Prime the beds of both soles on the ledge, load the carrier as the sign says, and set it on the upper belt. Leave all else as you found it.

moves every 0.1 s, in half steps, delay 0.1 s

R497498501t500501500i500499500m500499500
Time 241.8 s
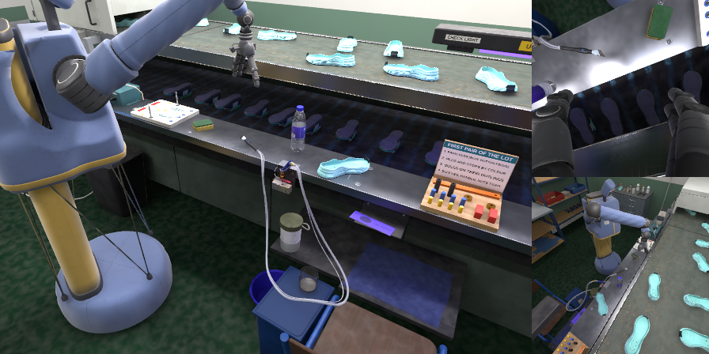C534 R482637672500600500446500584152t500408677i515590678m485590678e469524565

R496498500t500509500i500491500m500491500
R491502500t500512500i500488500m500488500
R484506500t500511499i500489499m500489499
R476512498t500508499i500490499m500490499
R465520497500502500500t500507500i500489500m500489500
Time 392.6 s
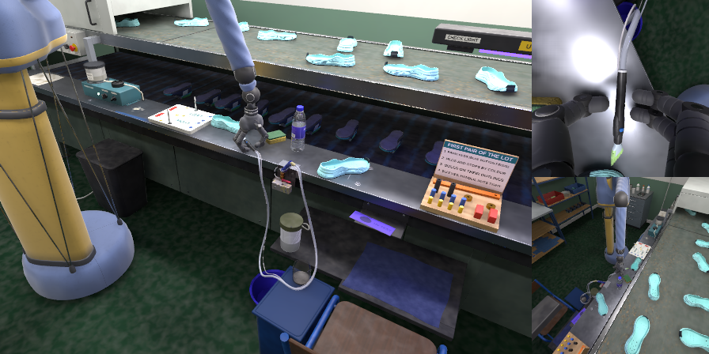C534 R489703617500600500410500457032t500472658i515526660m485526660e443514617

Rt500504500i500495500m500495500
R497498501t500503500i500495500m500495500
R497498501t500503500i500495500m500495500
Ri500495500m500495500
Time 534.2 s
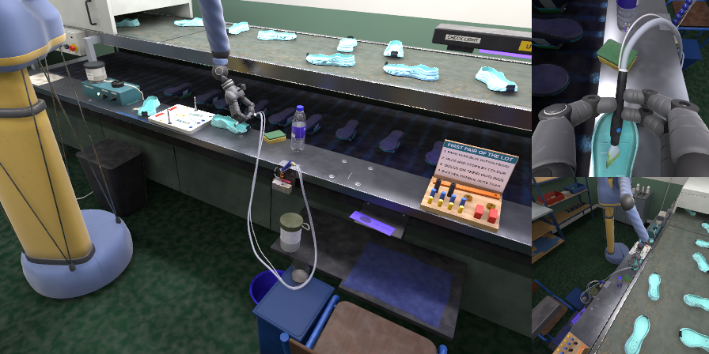C534 R485683656553578467444503417006t500484658i515513659m485512659e441519630

R496496500
R485496506499500497500
R472494514
R459494521
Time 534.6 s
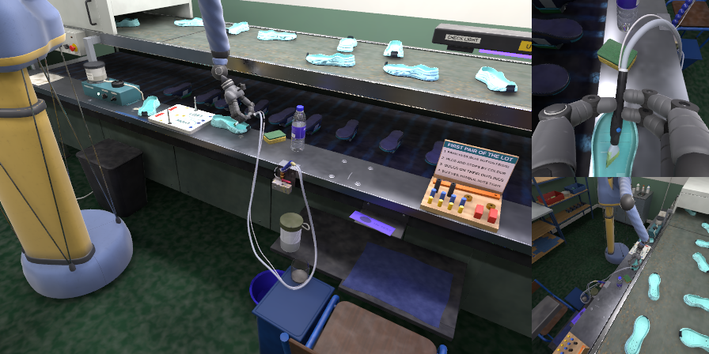C534 R484683656553578467444503417006t500484658i515513659m485512659e441519630

R451494528498500499500
R449496531
R449496531
R450494530
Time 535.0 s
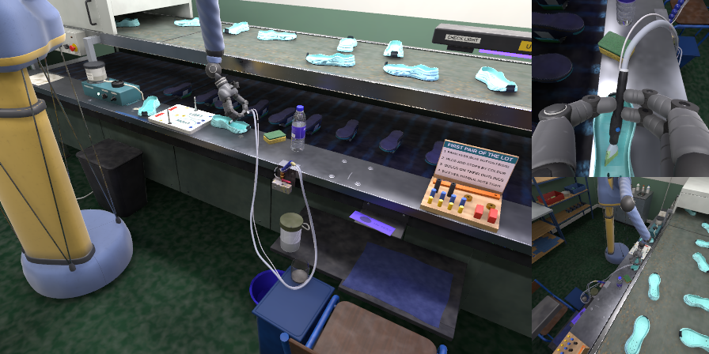C534 R476682661553578466444503417006t500483658i515513659m485511659e440523631

R450494530
R454496525
R464496519
R478496511
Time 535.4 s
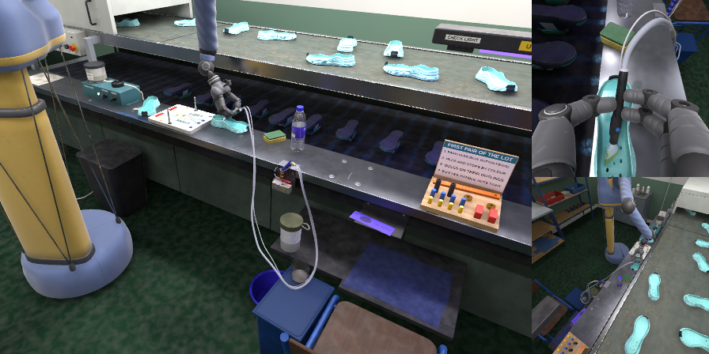C534 R466681667554578466444503417006t500483658i515513659m485511659e440527633

hold
R496496500
R498494499
R508494493
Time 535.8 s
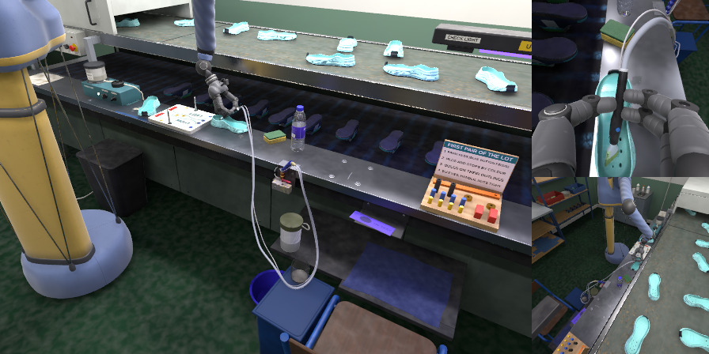C534 R464681668554577466444503417006t500483658i515513659m485512659e440529634

R522496485
R543498471
R560500460
R571502452
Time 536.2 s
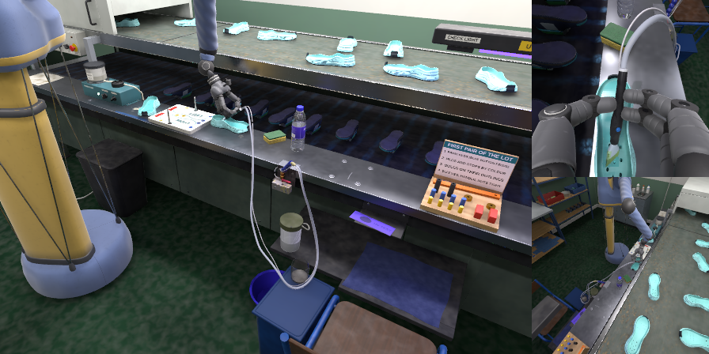C534 R469681666553577466444503417006t500483658i515513659m485512659e440526633

R569502453
R555500466
R534498480
R512500491
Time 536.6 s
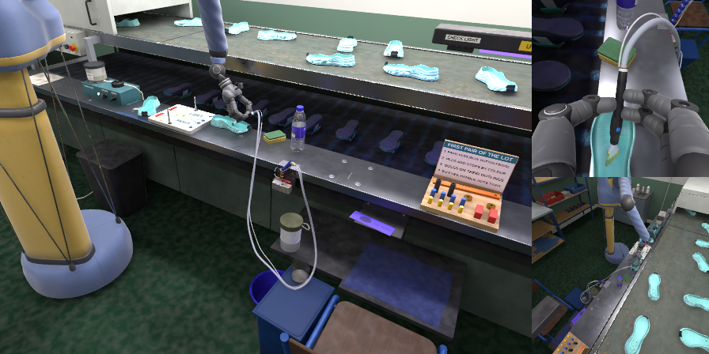C534 R483682657553577466444502417006t500483658i515513659m485512659e441520630

R501500498
R485500506
R473496513
R459496521
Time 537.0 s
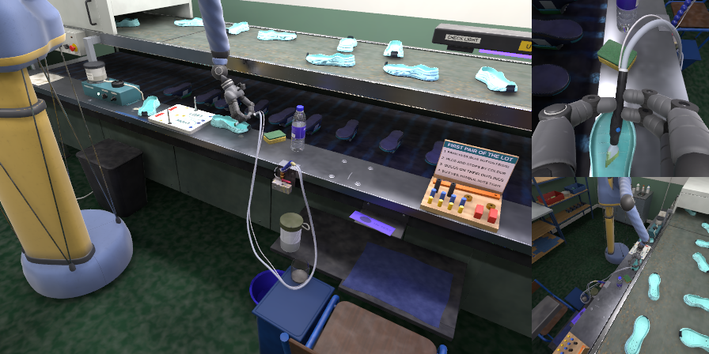C534 R484683656553577466444503417006t500483658i515513659m485512659e441520630

R452496526
R448496529
R448494529
R447494530
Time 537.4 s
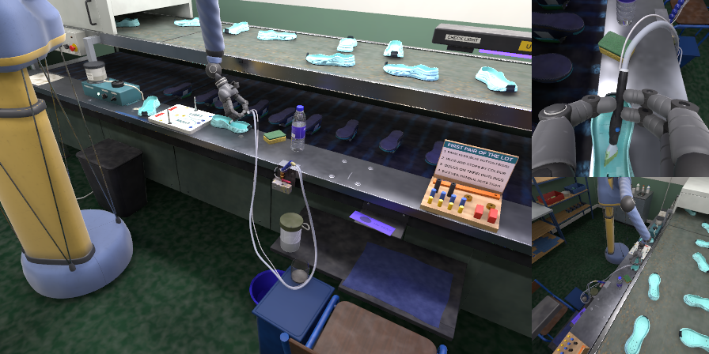C534 R476682661554577466444503417006t500483658i515513659m485511659e441523631

R450494530
R455494524
R464494519
R476496510
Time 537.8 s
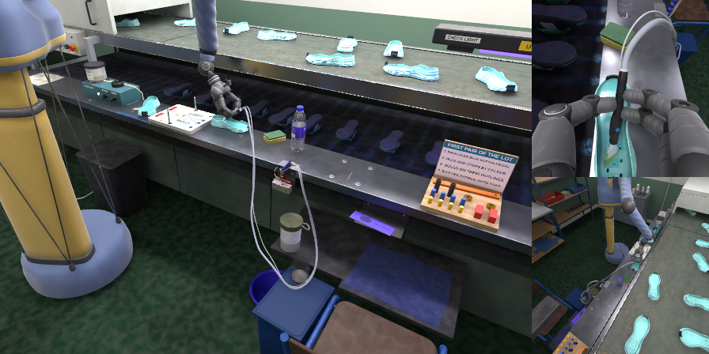C534 R466681667554578466444503417006t500483658i515513659m485511659e440527633

R489498503
R496496500
R499494497
R508494493
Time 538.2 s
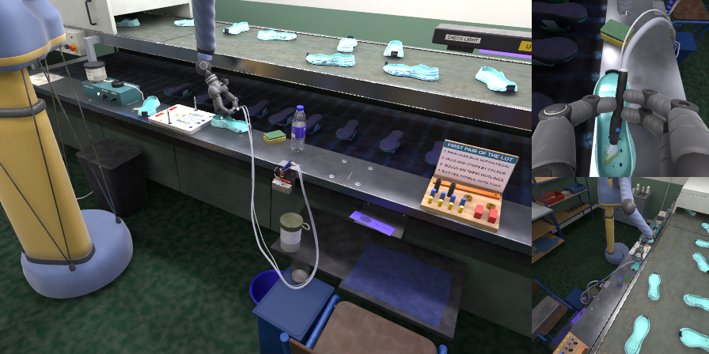C534 R464681669554577466444503417006t500483658i515513659m485511659e440529634

R522496485
R543498471
R561502458
R573502453
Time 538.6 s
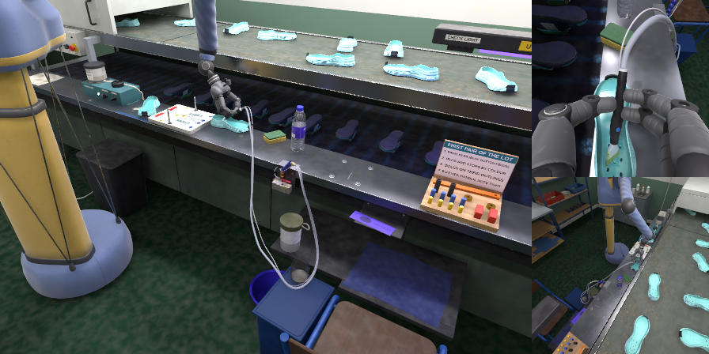C534 R469681666554577466444503417006t500483658i515512659m485511659e440526633

R569500456
R553498465
R534498480
R514502492
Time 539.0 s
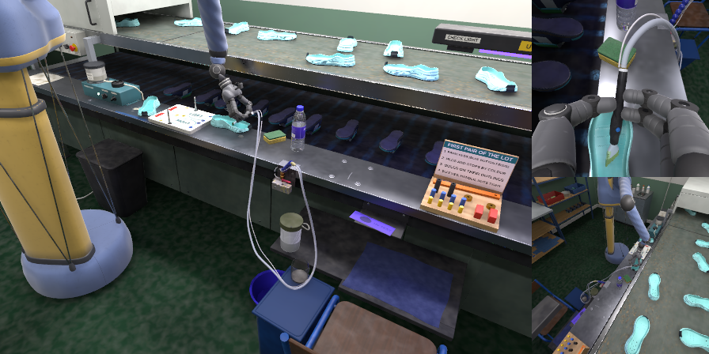C534 R483682657554577466444502417006t500483658i515512659m485511659e441520630

R500502496
R485500503t500517489i500483488m500488494
R471496512
R459496521
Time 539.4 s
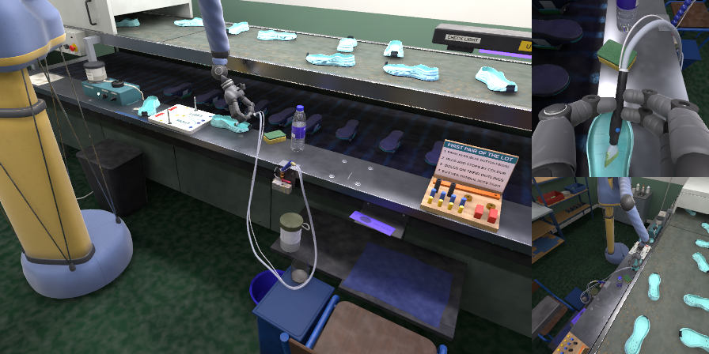C534 R484683656554577466444503417006t500483658i515513659m485511659e441520630

R452494526
R450494530
R449494531
R449494531
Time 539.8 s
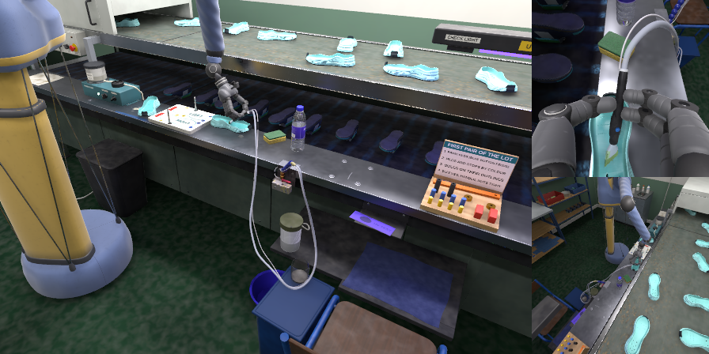C534 R476682661553578466444503417006t500483658i515513659m485511659e441523631

R450494530
R455496524
R464496517
R476496510
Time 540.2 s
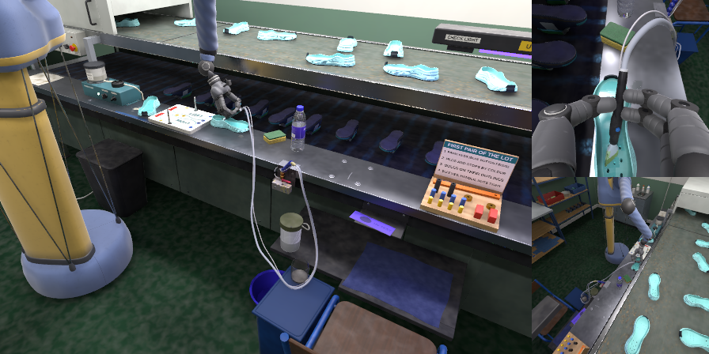C534 R466681667554577466444503417006t500483658i515513659m485511659e440527633

hold
R496496500
R497494501
hold
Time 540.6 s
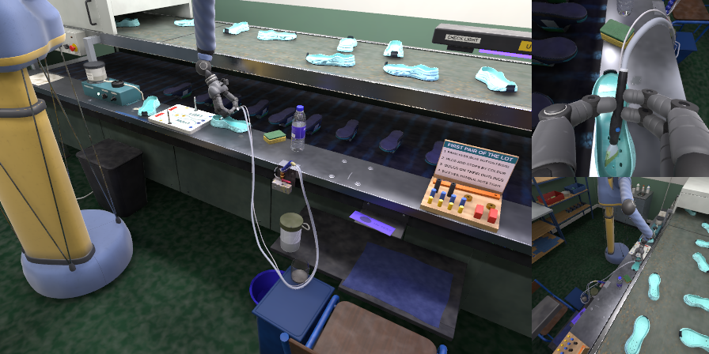C534 R464681668554577466444503417006t500483658i515513659m485511659e440529633

hold
hold
R504494493500500500500
R514494487503500504500
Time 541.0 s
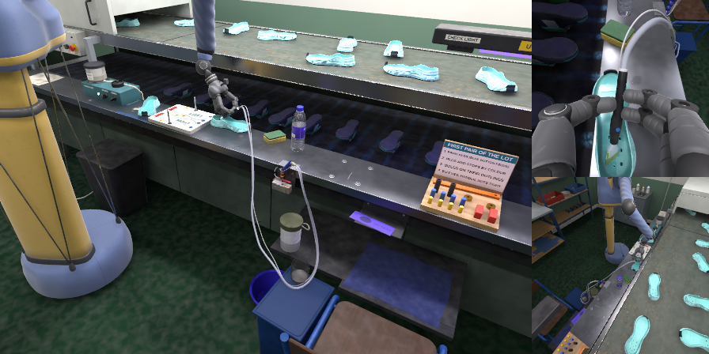C534 R464681669554577466444503417006t500483658i515512659m485511659e440529633

R533502472506500510500
R550508463508500514500
R559512459511500517500
R559512459511500517500
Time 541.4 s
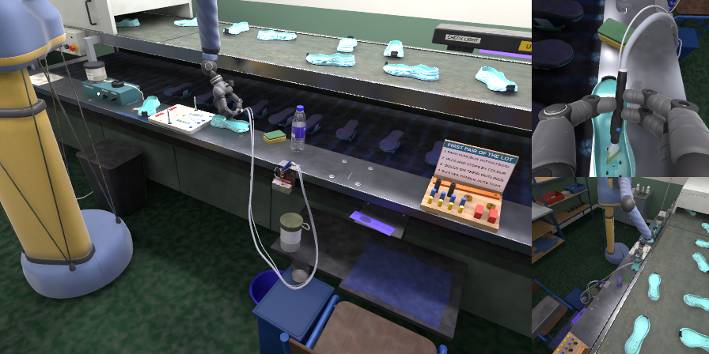C534 R470682664549582469443502418006t500483658i515512659m485512659e441521631

R551508464509500516500
R538506473508500514500
R526504482
R510504490504498505500i500484490
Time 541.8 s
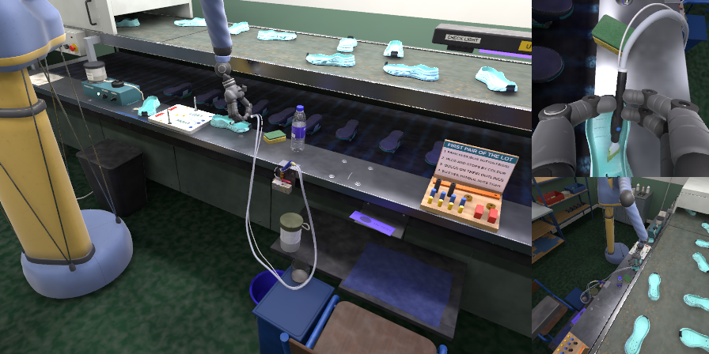C534 R481685657539588474442501418006t500483658i515512658m485512660e441511629

R502502496
hold
hold
hold
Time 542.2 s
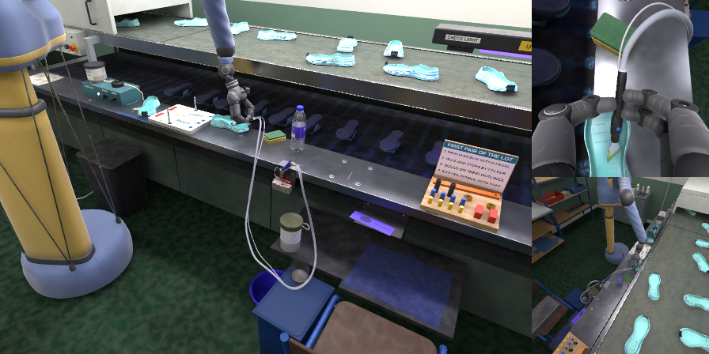C534 R483687656537590476443501418006t500483658i515512658m485512660e441511629

hold
R503498506500492500500
R507498517502484501500
R511500526503476504500
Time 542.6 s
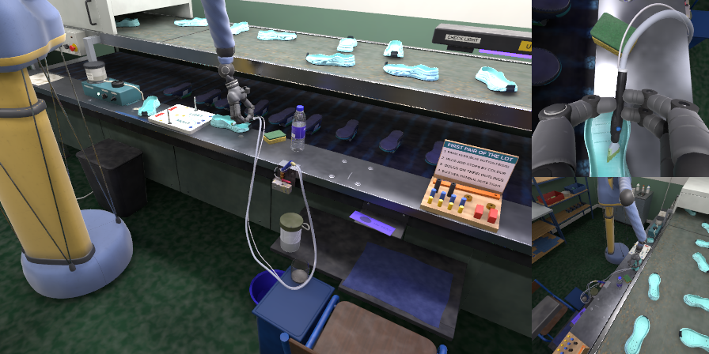C534 R483687656537590476445501417006t500483658i515512658m485512660e441511629

R513500530504472505500
R513502523504478502500
R504504514502488501500
R490502510502494501500
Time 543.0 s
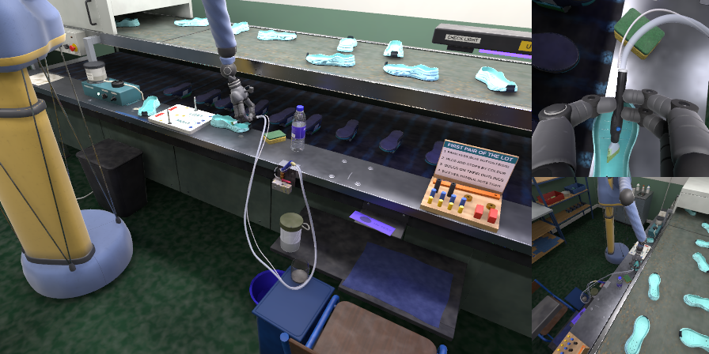C534 R486688662538591484459501409006t500483658i515512659m485512660e441510628

R476496510
R465494515
R456494517
R454494518
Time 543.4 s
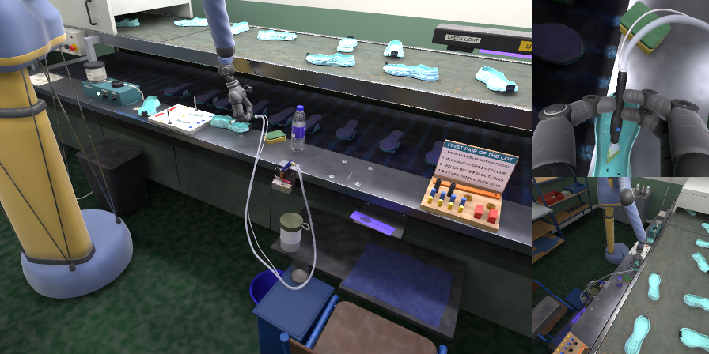C534 R482688665538591486461502408006t500483658i515512659m485512659e441510629

R452494517
R452494517
R454494518
R462494516
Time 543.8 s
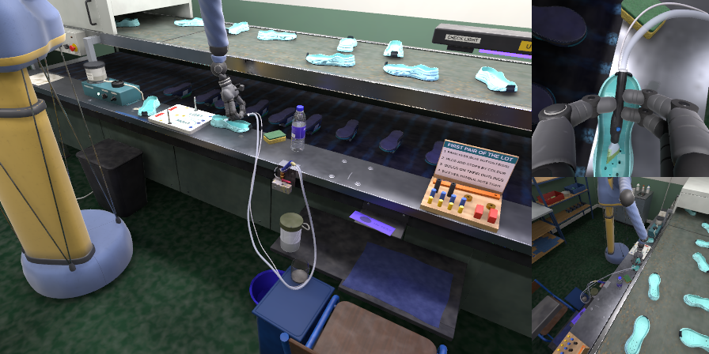C534 R473687669538591486461502408006t500483658i515512659m485512659e441511629

R470496513t500518489i500485491
R481496506
hold
R497494496
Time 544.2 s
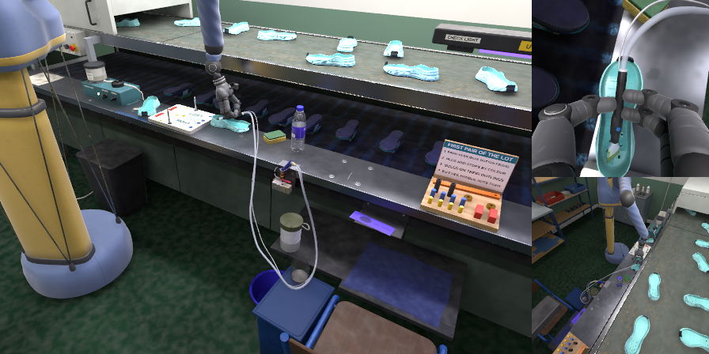C534 R467687672538591486461502408006t500483658i515512659m485512659e441512629

R499492497
R507492495
R521494491
R543498480
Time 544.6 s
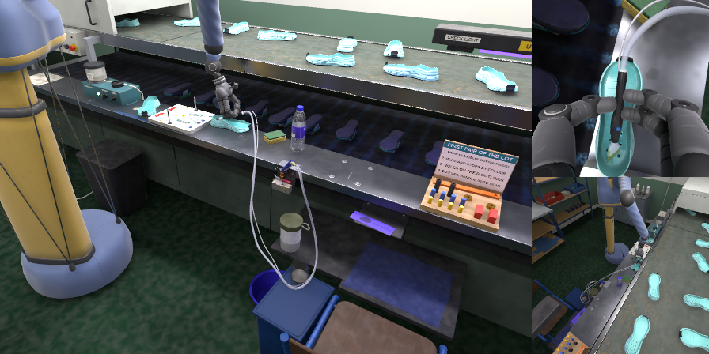C534 R467686672538591486461502408006t500483658i515512659m485512660e441512629

R558500472
R567500468e500502491
R565500469
R552498476
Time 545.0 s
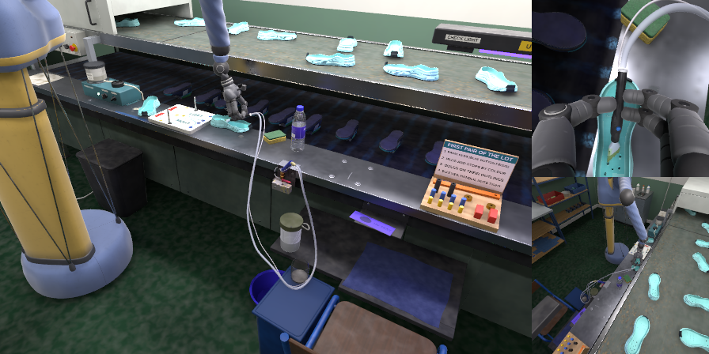C534 R478687667538591485461501408006t500483658i515512659m485512660e441510628

R531496480
R512502491
R501504498
hold
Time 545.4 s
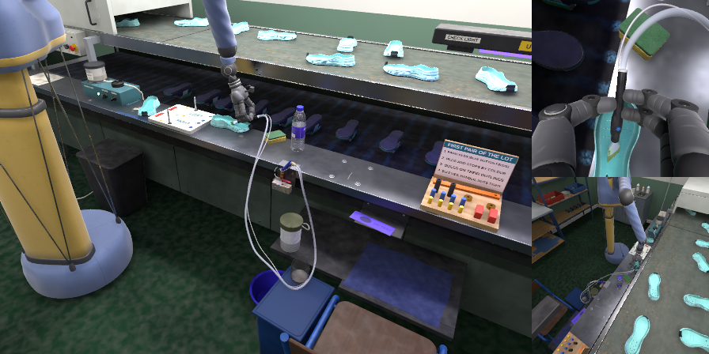C534 R486688663538591486461502408006t500483658i515512659m485512660e441510628

R496500498
R496498498
hold
hold
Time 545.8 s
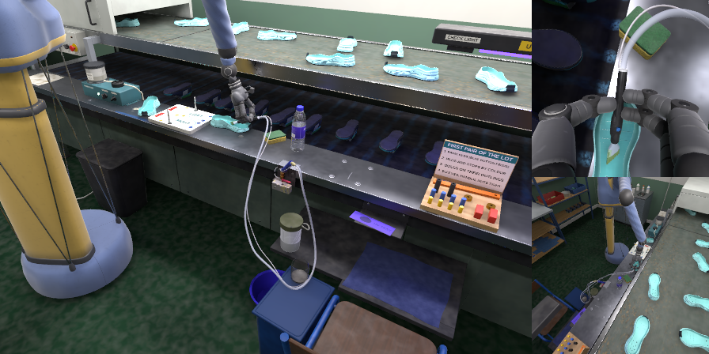C534 R486688663538591486461502408006t500483658i515512659m485512659e441510628

hold
hold
R488496505
R478496511
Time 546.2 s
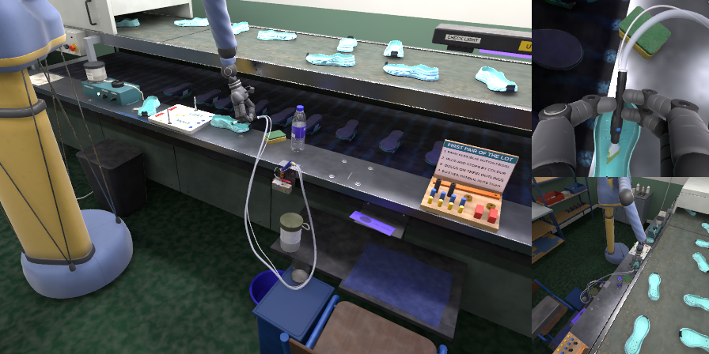C534 R486688663538591486461502408006t500483658i515512659m485512659e441510628

R464496517
R456494517
R454494518
R454494518
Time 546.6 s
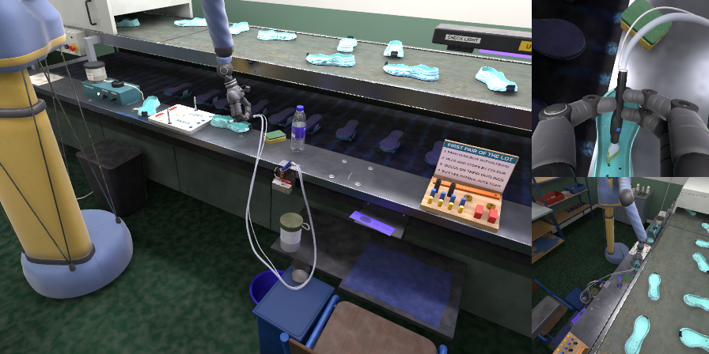C534 R480688666538591486461502408006t500483658i515512659m485512659e441511628

R454494518
R454494518
R460494515
R469496511
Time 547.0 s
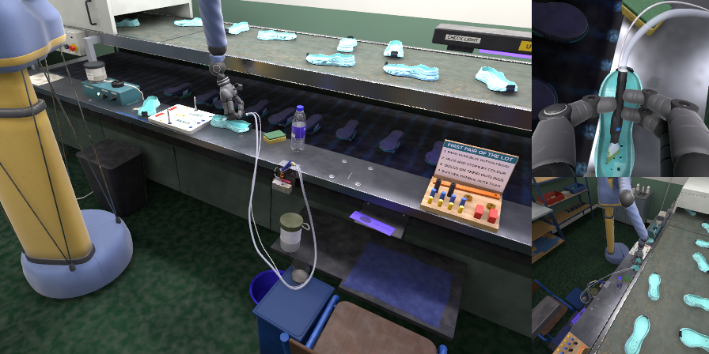C534 R471687670538591486461502408006t500483658i515512659m485512659e441512628

R483496507
R492496502
R496494498t500518488i500486492m500487493
R499492497
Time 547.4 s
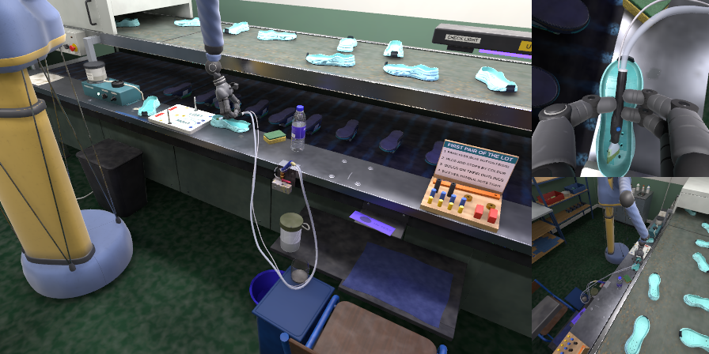C534 R467687672538591486461502408006t500483658i515512659m485512659e441513629

R507492495
R521494491
R541498479
R558500472
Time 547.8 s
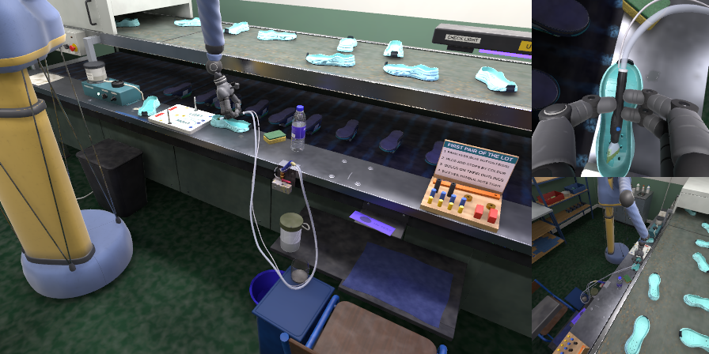C534 R469686671538591486461502408006t500483658i515512659m485512659e441512628

R567502468
R565502469
R550500475
R530496482
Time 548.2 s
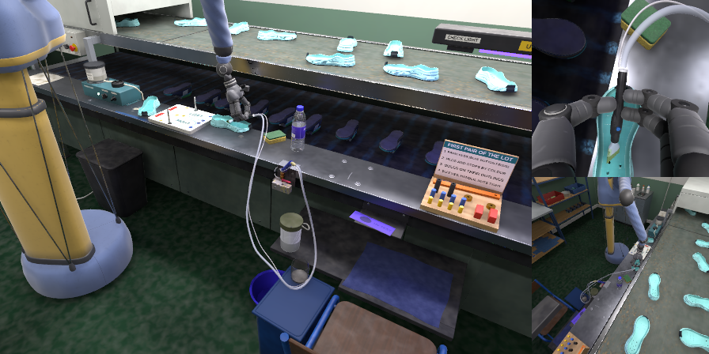C534 R482688666538591485461502408006t500483658i515512659m485512659e441510628

R511500492
R499502497
R486502504
R476498510
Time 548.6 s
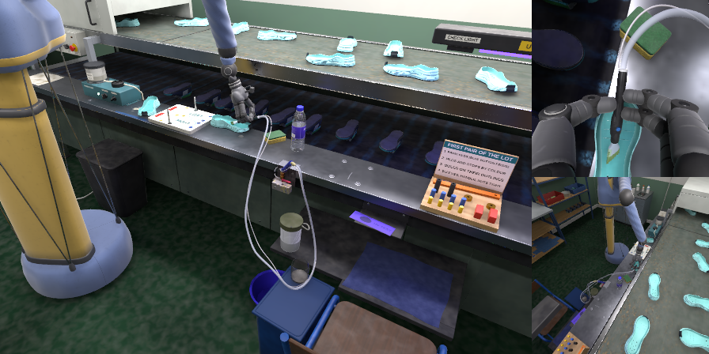C534 R486688663538591486461502408006t500483658i515512659m485512659e441510628

R465496515
R456494517
R454494518
R452494517
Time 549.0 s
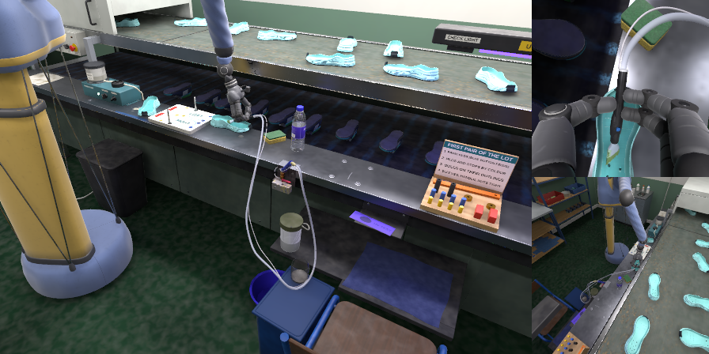C534 R480688666538591486461502408006t500483658i515512659m485512659e441511628

R454492518
R454494518
R462494516
R469496511
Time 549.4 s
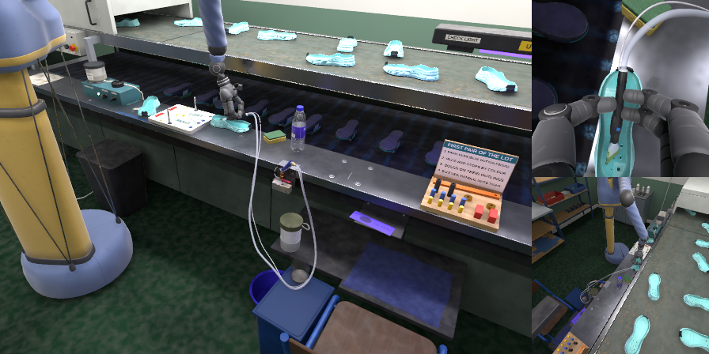C534 R471687670538591486461502408006t500483658i515512659m485512659e441512628

R482496504
hold
R496494498
R498492499
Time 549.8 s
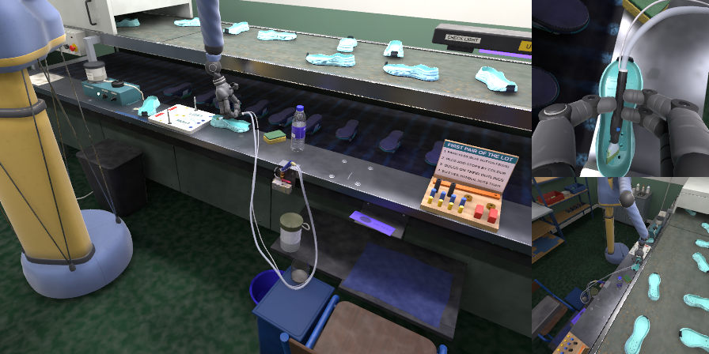C534 R467687672538591486461502408006t500483658i515512659m485512659e441513629

R507492495
R522494489
R541498479
R557500474
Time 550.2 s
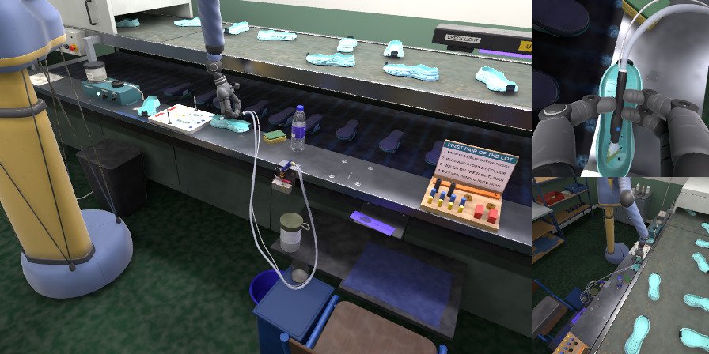C534 R469686671538591486461502408006t500483658i515512659m485512659e441512629

R567500468
R566500470
R549500477
R529498484
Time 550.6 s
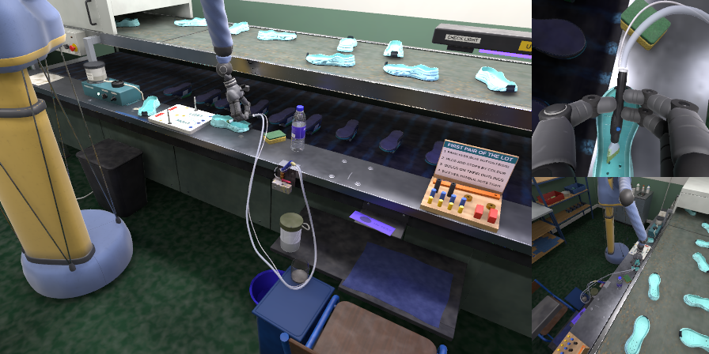C534 R482687665538591485461502408006t500483658i515512659m485512659e441510628

R512500491
R500502496
R486502504
R476498510
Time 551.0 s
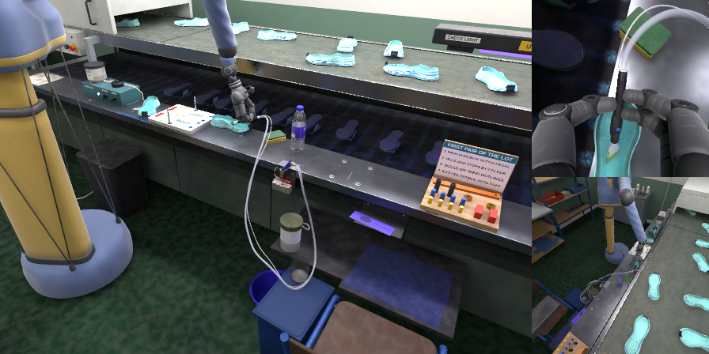C534 R487688663538591486461502408006t500483658i515512659m485512659e441510628

R463496514
R456494517
R453494520
R453494520
